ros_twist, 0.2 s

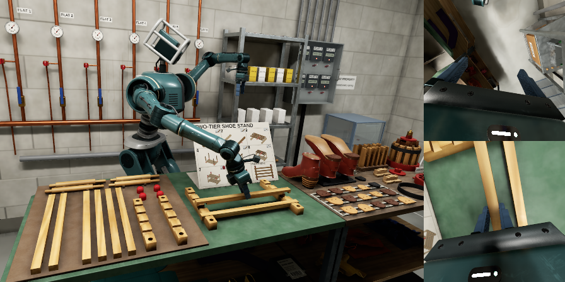R 628 -400 60, 32 29 -90, 66 -75 -1, 21. L 390 334 363, 0 0 -100, 0 100 0, 110. Base. Camera 814 -1441 578, -30 91 -28, 94 33 7

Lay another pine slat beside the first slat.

right_twist: {linear: {x: 0.000, y: 0.004, z: -0.020}, angular: {x: 0.00, y: 0.00, z: 0.00}}
right_gripper: {position: 0.000}
left_twist: {linear: {x: 0.000, y: 0.000, z: 0.000}, angular: {x: 0.00, y: 0.00, z: 0.00}}
left_gripper: {position: 0.110}
cmd_vel: {linear: {x: 0.000, y: 0.000}, angular: {z: 0.00}}
